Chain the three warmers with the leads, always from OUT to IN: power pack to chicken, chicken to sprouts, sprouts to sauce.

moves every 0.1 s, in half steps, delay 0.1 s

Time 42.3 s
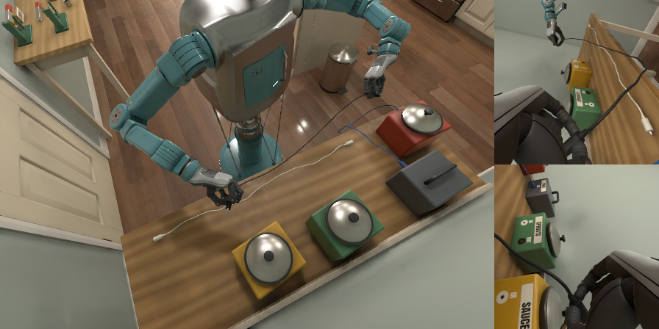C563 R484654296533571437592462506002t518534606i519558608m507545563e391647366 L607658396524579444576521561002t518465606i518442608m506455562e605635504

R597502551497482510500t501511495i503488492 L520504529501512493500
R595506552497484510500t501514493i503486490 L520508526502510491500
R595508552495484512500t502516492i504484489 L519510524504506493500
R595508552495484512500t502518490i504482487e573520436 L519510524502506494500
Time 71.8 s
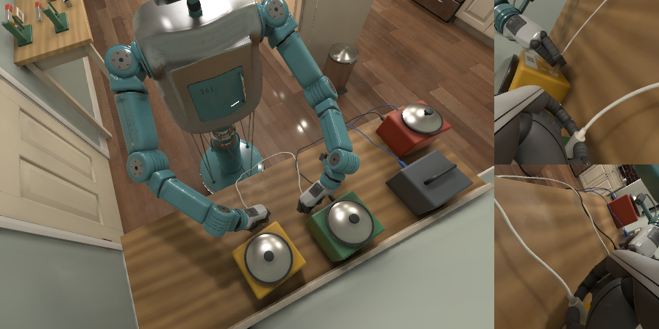C563 R503696289518595475580500559003t518533607i518558608m507545562e418647323 L547696303515596475586500551003t518466606i518442608m507455563e557651395

R508500491 L508500491
R505498491 L508500491
Rt500512495i503487492m500500501 Lt501489495i503512492
R502500494500502500500t500514493i503485490 Lt501486493i503514490
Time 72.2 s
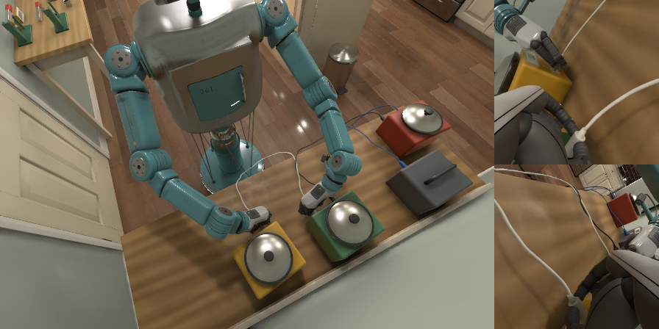C563 R504696288518595476580500559003t518533607i518557608m507545562e421646323 L548696302515596475586500551003t518466606i518442607m507455563e556650393

Rt501516491i504484488 Lt501484492i504516489
Rt501518490i504482486 Lt501482491i504518488
Rt502520489i505480485 Lt502480489i504520486
Rt502520489i505479484 Li505520485
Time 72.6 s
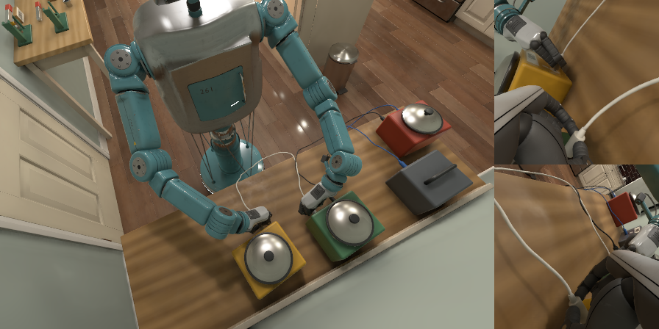C563 R504696287518595475581500559002t518534606i519557607m507545563e421646323 L548696302515596475586500551002t518466606i518442607m507455563e556650393

Lt502480489
L504500495500498500500
L510498485
L516498477
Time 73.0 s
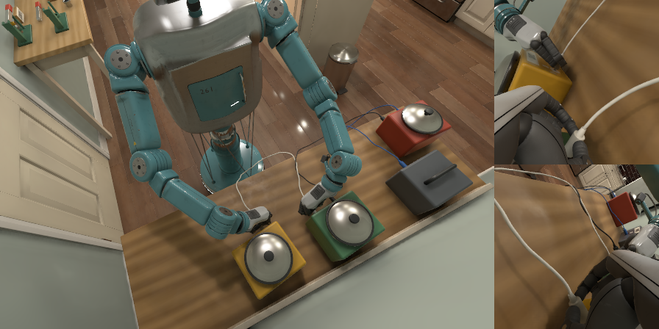C563 R504696288518595475581500559002t518534606i519557607m507545563e421646323 L549696301515596475586500551002t518465605i518442607m507455563e556649392

L515496479
Lt502480488i505520487
L508496491
L501498498
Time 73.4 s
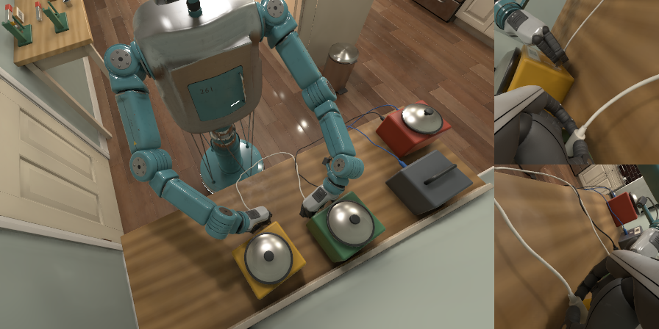C563 R504696288518595475581500559002t518534606i519557607m507545563e421646323 L549696299515596475586500551002t519465605i518442607m507455563e555648390

hold
hold
L500498503t501482489i504519487
R502500491 L499500504t501485492i503515490
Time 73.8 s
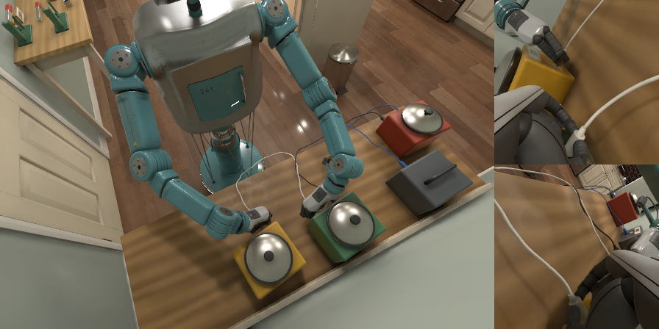C563 R504696287518595475581500559002t518534606i519557607m507545563e421646323 L549696299515596475586500552002t519465605i518442608m507455563e555648391

R508500484 L499500502t500495497i501506497
R513498477 L500500500t501501500i499500500
R511496480 Lt501501500i499499500
Rt501521488i504481487 L500502497t501502500i500499499
